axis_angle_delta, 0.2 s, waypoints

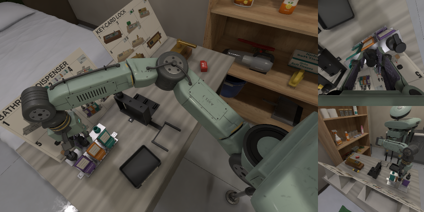R 651 385 933, 0 -1 -100, 23 97 -1, 29. Base. Camera 258 271 1509, 48 -28 -83, -61 -79 -9

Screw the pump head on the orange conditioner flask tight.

rotation: 0.00 0.00 -1.00 0.5; gripper: 4.0
base: 0.0 0.0 0.0
